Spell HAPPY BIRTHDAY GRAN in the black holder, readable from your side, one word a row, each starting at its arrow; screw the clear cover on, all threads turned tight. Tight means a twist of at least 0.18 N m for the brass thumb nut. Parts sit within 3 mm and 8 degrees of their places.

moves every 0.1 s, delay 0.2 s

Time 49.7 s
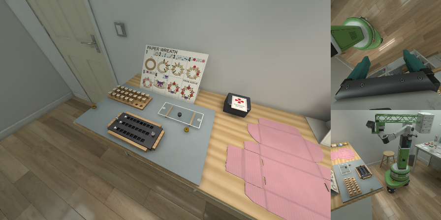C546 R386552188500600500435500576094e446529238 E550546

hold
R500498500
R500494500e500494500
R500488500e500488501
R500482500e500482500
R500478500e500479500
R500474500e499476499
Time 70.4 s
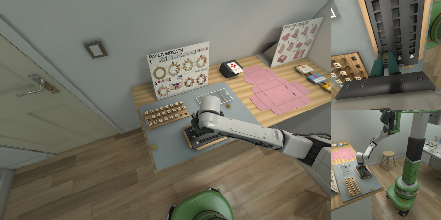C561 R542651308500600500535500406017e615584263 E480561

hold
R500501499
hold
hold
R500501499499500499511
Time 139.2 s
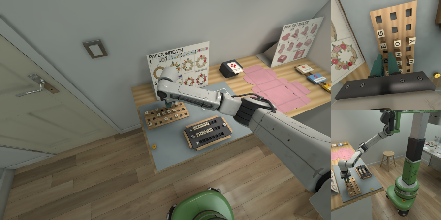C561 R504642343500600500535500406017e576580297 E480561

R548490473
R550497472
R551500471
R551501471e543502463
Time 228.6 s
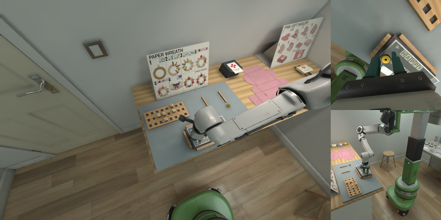C561 R537648295500600500530500595033e609543300 E480561

hold
R501500500
hold
R501500500500508500500
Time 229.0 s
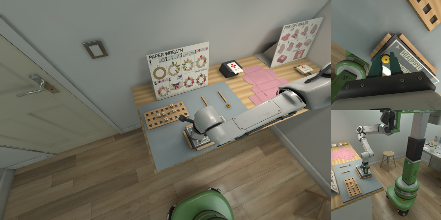C561 R537648295500600500530500595023e609543300 E480561

R500500500500520500500
R500500500500535500500
R500500500500548500500e517534472
R501500499500556500500
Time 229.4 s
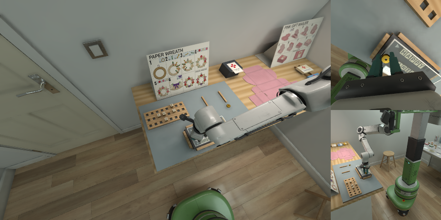C561 R537648295500600500547500588023e612547296 E480561

R500500499500558500500
R500500499500558500500e510542463
R500500499500558500500
R499500499501559501500
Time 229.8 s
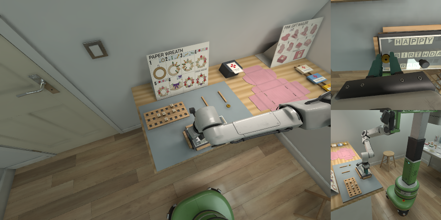C561 R537648295500600500596500529023e618564282 E480561

R499500499501559500500e496542459
R499500499500559501500
R498500499500558501500
R498500499500558501500e483538460
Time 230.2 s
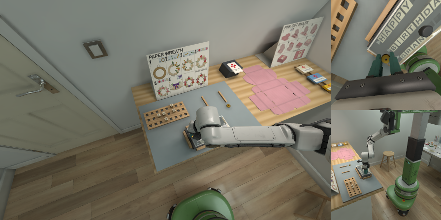C561 R537647295501600500585500448023e617580265 E480561

R498500499501558501500
R498500500501559500500e474536460
R498500500501559500500e478526470
R498500500501559501500e488513486
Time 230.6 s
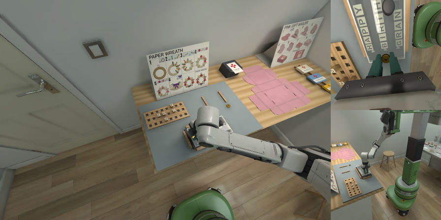C561 R538648295501600500519500402023e609595250 E480561

R498500500501558501500e498503497
R498500500501558500500e499501499
R498500501501558500500e498501498
R499500501502559500500e501499501
